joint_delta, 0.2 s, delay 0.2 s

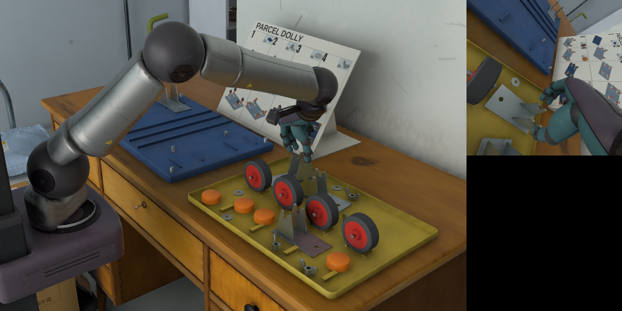R joints 53 45 48 80 8 57 -106, 598 -107 74, 25 -5 -97, 20 98 0, 50, tips 15 14 125, 23 79 126, 6 79 125, -10 40 66, -21 39 60. Torso joints 524. Base. Camera -258 -977 661, 54 71 -44, 80 -60 0

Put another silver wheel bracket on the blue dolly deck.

R497530491519491460481499t500500500i500500500m500500500r500500500l500500500
